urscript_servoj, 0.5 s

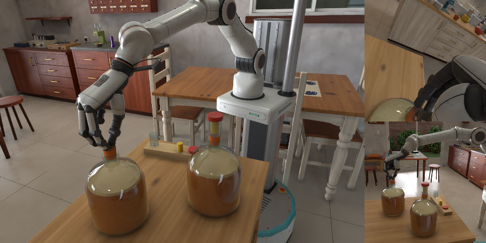R joints 0 43 60 -14 42 -4, 891 14 1079, 6 3 -100, 99 -9 6, 2, tips 22 56 176, 34 79 178, 8 78 177, -14 57 93, -30 56 84. Torso joints 563. Base. Camera 1199 583 1426, -66 -61 -43, -66 75 -4
servoj([0.0030, 0.7465, 1.0519, -0.2434, 0.7378, -0.0635])
rq_move(252)
set_thumb([0.022, 0.056, 0.176])
set_index([0.034, 0.079, 0.178])
set_middle([0.008, 0.078, 0.177])
set_ring([-0.014, 0.057, 0.093])
set_little([-0.030, 0.056, 0.084])
set_torso([0.563])
set_base([0.000, 0.000, 0.0000])

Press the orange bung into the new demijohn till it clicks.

servoj([0.0032, 0.7566, 1.0690, -0.2365, 0.7060, -0.0527])
rq_move(246)
set_thumb([0.021, 0.053, 0.177])
set_middle([0.009, 0.079, 0.177])
set_ring([-0.014, 0.057, 0.094])
set_little([-0.030, 0.055, 0.085])
